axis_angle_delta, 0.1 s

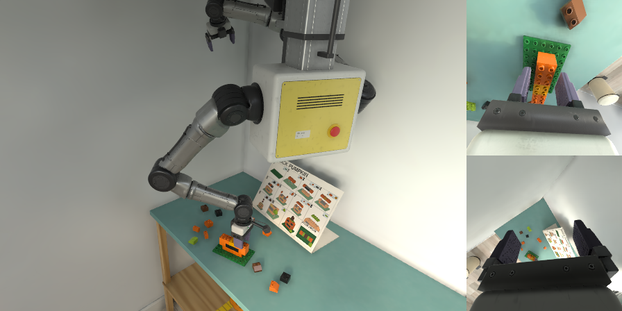R 548 118 806, 45 -27 -85, -2 -95 30, 94. L 71 165 81, 0 0 -100, -65 76 0, 46. Base. Camera -818 513 947, 85 -29 -44, -31 -95 2

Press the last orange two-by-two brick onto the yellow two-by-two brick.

right position: 0.0 0.0 0.0
left position: 2.7 0.9 3.4; rotation: -0.01 0.00 -1.00 2.9
base: 0.0 0.0 0.0
